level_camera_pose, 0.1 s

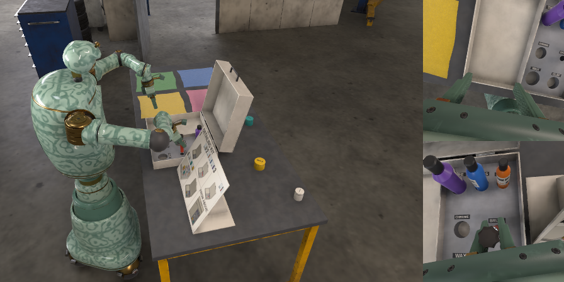R -137 1063 1338, 45 87 21, 42 0 -91, 18. L -313 946 1570, 18 98 4, 25 0 -97, 79. Base. Camera 1160, 1 61 79, 100 -1 0
R466766584545587521542500409018 L422737642518598504525500403079 B500500500

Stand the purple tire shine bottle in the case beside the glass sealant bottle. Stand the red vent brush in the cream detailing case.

R465766584545587521542500409015
